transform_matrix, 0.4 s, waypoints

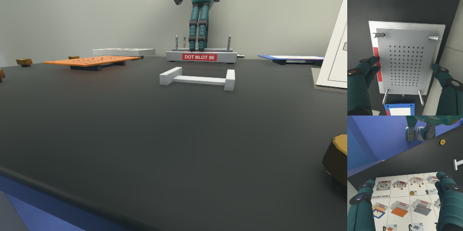R 330 -171 257, 0 0 -100, 0 100 0, 126, tips 0 -75 146, 12 74 147, -12 74 147. L 592 321 44, 1 -2 -100, 93 37 0, 117, tips 0 68 146, 12 -66 147, -12 -66 147. Base. Head 40 25. Camera 156 59 51, 69 58 -42, 64 -77 0
right matrix: -1.000 0.000 0.000 0.330 0.000 1.000 0.000 -0.171 0.000 0.000 -1.000 0.257; gripper: 0.126; thumb: 0.000 -0.075 0.146; index: 0.012 0.074 0.147; middle: -0.012 0.074 0.147
left matrix: -0.371 0.928 0.008 0.592 0.928 0.371 -0.019 0.321 -0.020 0.000 -1.000 0.044; gripper: 0.117; thumb: 0.000 0.068 0.146; index: 0.012 -0.066 0.147; middle: -0.012 -0.066 0.147
base: 0.000 0.000 0.000
head: 0.698 0.437

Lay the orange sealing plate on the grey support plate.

left matrix: -0.372 0.928 0.009 0.592 0.928 0.372 -0.019 0.321 -0.021 0.001 -1.000 0.048; gripper: 0.125; thumb: 0.000 0.074 0.146; index: 0.012 -0.072 0.147; middle: -0.012 -0.072 0.147
